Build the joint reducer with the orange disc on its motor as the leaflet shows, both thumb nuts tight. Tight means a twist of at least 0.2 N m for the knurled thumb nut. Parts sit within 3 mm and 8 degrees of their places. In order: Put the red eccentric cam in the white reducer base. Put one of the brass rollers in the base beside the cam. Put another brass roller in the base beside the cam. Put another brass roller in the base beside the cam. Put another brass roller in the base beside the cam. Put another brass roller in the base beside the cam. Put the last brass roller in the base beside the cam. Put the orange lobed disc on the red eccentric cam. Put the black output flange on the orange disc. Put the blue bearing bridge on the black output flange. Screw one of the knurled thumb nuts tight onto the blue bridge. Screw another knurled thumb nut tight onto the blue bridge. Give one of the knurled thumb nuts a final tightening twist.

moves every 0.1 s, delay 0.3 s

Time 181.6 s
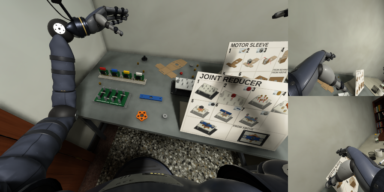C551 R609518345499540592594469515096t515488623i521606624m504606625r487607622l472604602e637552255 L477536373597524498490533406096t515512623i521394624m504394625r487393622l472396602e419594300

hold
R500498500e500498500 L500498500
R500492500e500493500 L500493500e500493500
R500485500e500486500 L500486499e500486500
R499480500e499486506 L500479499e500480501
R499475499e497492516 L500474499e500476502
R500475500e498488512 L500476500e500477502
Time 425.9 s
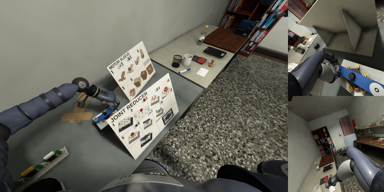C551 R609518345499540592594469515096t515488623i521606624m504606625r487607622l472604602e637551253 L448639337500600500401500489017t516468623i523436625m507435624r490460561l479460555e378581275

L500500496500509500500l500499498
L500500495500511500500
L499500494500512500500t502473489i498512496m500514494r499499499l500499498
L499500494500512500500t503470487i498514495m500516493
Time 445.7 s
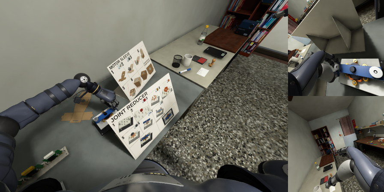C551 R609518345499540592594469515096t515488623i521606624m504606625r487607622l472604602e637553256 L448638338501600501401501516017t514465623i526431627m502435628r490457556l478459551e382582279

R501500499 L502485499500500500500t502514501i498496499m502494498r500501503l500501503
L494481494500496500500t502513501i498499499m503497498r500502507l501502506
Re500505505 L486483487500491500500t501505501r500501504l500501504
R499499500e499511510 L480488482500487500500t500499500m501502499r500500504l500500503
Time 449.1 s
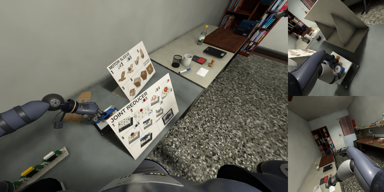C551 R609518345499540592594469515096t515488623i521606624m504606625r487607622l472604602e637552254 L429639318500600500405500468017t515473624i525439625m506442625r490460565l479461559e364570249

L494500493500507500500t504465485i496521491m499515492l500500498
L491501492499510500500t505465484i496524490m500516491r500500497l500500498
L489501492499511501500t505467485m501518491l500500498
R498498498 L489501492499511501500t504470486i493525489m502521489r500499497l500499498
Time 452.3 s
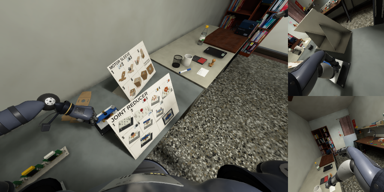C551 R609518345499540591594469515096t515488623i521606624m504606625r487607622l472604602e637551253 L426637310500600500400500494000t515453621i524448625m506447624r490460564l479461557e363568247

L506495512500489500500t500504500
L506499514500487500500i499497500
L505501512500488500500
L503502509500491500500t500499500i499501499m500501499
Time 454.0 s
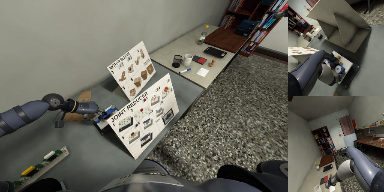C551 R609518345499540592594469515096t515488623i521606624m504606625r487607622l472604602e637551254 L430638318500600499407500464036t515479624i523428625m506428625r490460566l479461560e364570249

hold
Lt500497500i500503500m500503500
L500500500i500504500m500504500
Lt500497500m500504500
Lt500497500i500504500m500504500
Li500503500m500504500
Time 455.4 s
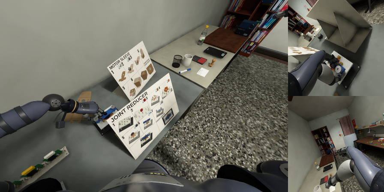C551 R609518345499540592594469515096t515488623i521606624m504606625r487607622l472604602e637551254 L430639318500600500407500463025t515478624i523438625m506438625r490460566l479461560e364570249

Lm501504500
Lm501504500
Lt500498500m500500499
Lt501489499i499505499m499504498r500500499l500500499
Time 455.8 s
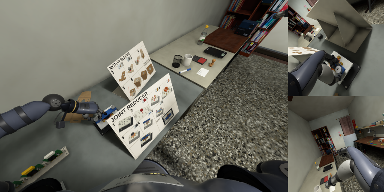C551 R609518345499540592594469515096t515488623i521606624m504606625r487607622l472604602e637551254 L430639318500600500407500463022t515478624i524438625m506444625r490460566l479461560e364570249

Lt502476494i498511496m499510494r500500497l500500498
Lt503468489i498515494m499514492l501500497
Lt503475492i498512495m499511494r500500497
L500500499t503475491i498514495m499512494r500500497l501499497
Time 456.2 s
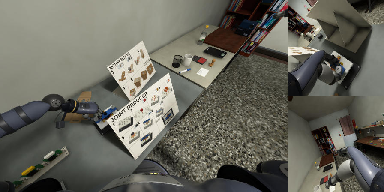C551 R609518345499540592594469515096t515488623i521606624m504606625r487607622l472604602e637551254 L430639318500600500407500463018t515475624i523439625m506445625r490460565l479461559e364570249

L498500497500502500500t503474491
L496500494500504500500t503473491i498515495r500500497l500500498
L494500492499506500500t503471489i497518493m498515492r500500497l500500498
L492501490499508500500t503469487i496521491m498517490l500500498
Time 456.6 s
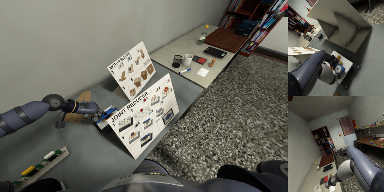C551 R609518345499540592594469515096t515488623i521606624m504606625r487607622l472604602e637551253 L429639318500600500407500464015t515473624i524439625m506446624r490460562l479461556e364570249

L491501487499510501500t503467485i496521491r500499497l500499498
L490501485498511501500m497519490l500499498
R497497496 L491501487498508501500t503470486i496524491
L492501488t504472487r499499499l500499499
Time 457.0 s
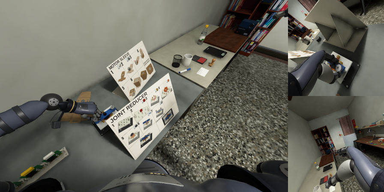C552 R609519345499541591594469515096t515488623i521606624m504606625r487607622l472604602e636551252 L428638317501600501404501473014t516469623i524436626m506444625r490460559l479460553e363570247

R497498497
hold
Lm501523487r500498499
R498497495
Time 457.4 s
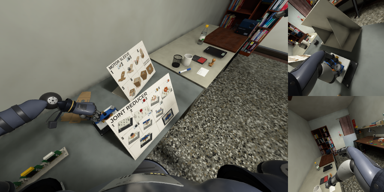C552 R609519345499541591594469515096t515488623i521606624m504606625r487607622l472604602e636552253 L427638316501600502402502481013t515465622i526433627m504440627r490458557l478459551e363570247

L494502486
R498497494 L495502484
L495503483
L495503481
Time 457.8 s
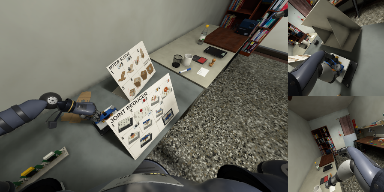C552 R609519345499541591594469515096t515488623i521606624m504606625r487607622l472604602e636552254 L427638316501600502402502481013t515464622i526432627m504440627r490457556l478459551e363570247

hold
hold
L496502482
hold
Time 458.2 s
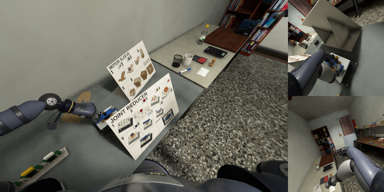C552 R609519345499541591594469515096t515488623i521606624m504606625r487607622l472604602e637551252 L427638315501600503402502480013t514464622i525432627m503439627r490457556l478459551e363569246

hold
L497503481496499501500
L498503479496496501500
L499503479496495501500
L500503479496496501500
L500503479496498501500
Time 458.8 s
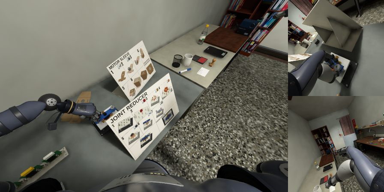C552 R609519345499541591594469515096t515488623i521606624m504606625r487607622l472604602e637551252 L427638315501600503403502477013t513464622i525433627m503438627r490457556l478459551e363569245

hold
hold
L499503478496503501500
L499504478496504501500
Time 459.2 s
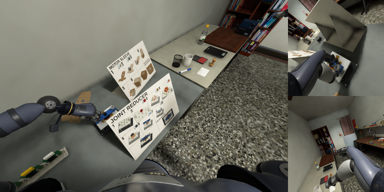C552 R609519345499541591594469515096t515488623i521606624m504606625r487607622l472604602e637551252 L428638315501600503405502469013t511463622i525433627m502437628r490457556l478459551e363568244

L499504477496504501500
L499504477496504501500
L499504477495504501500
hold
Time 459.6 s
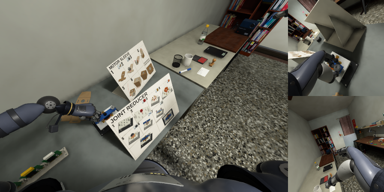C552 R609519345499541591594469515096t515488623i521606624m504606625r487607622l472604602e637551251 L427638314501600504404502471013t511463621i525434627m502436628r490457556l478459551e363568243

hold
L498504478496507501500
L497504478496512501500
L496504479495513501500
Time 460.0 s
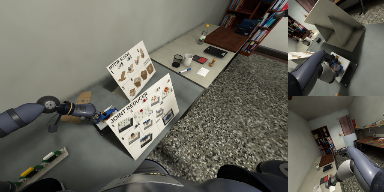C552 R609519345499541591594469515096t515488623i521606624m504606625r487607622l472604602e637551251 L427638314501600504404502472013t511463621i525434627m502436628r490457556l478459551e363568243

L496504479495512501500
L496503478495509501500
hold
hold
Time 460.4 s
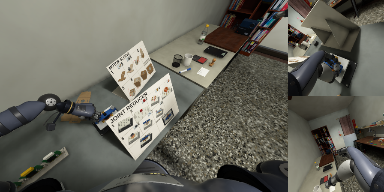C552 R609519345499541591594469515096t515488623i521606624m504606625r487607622l472604602e637551251 L427638314501600504401502484013t513463621i525433627m501436628r490457556l478459551e363569245

hold
L498503488496503502500t503487495i498514496m503515494
L500502498t501500500i500500501m500501500
L501501500t500501500i500498500m499498500
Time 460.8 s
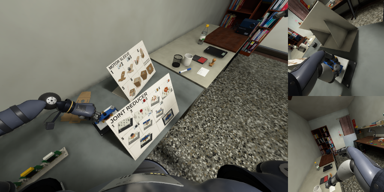C552 R609519345499541591594469515096t515488623i521606624m504606625r487607622l472604602e637551251 L427638314502600503401502487013t513463621i525433627m501436628r490457556l478459551e363570246

L502502500t499502499i499497499m499496500
R501500500 L504502501t499503500i499497499m500495500
Re501484486 L505499501t500509501i499494499m500489500r500501502l500501502e501499506
R501500499 L504492500t501520502i499489499m501481499r500502505l501503503
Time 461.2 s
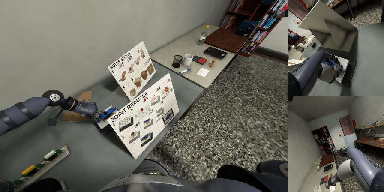C551 R609518345499540592594469515096t515488623i521606624m504606625r487607622l472604602e637551254 L428638317500600501401501489017t513465622i526431628m500435628r490457556l478459551e365572251

L502484500t502522502i499492499m504484498r500501504l500502505
Re500503502 L500474500500499498500t502514501i499496499m504494498r500502506l500501503
L499466499500496495500t501503501m504501499r500501505l500500502
R500500501e500508508 L499459497501492492500t500497500i500501500m502503500l501500502
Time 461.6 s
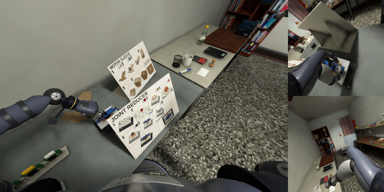C551 R609518345499540592594469515096t515488623i521606624m504606625r487607622l472604602e637547250 L429636318500600500401500490041t513478623i524423626m501422627r490458559l479461553e365572253

R499499500e499513513 L499456495502490490500m502502500r500500502
L500457496502489489500t500498500r500500502
L500460497502488488500l500500502
L500460496503489488500m500501500
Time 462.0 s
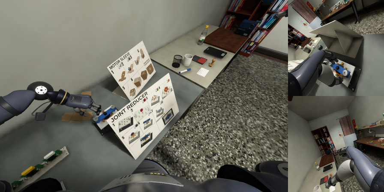C551 R609518345499540591594469515096t515488623i521606624m504606625r487607622l472604602e637549251 L429620317509600502402509481050t515486624i524421625m506420625r490459564l479461557e363566248

L501460495504489489500
L502463494504491490500l500500501
L503469493503493492500
L505481492502495495500
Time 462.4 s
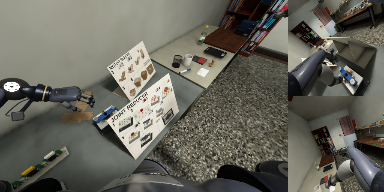C551 R609518345499540592594469515096t515488623i521606624m504606625r487607622l472604602e637551253 L430601315525596509410527466048t515485624i524421626m506421625r490459566l479461559e361556237

L506492491501497497500
L503498494
L501500498
hold
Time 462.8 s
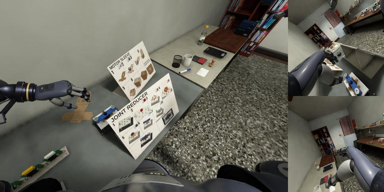C551 R609518345499540592594469515096t515488623i521606624m504606625r487607622l472604602e637551253 L432590312533593516417537459048t515485624i524421626m506422625r490459566l478461559e361547227

hold
hold
hold
R500500500
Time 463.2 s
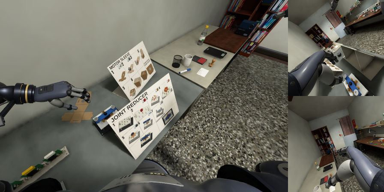C551 R609518345499540592594469515096t515488623i521606624m504606625r487607622l472604602e637551253 L433590311534593517417537458048t515485624i524421626m506422625r490459566l478461559e361546225

hold
hold
hold
hold
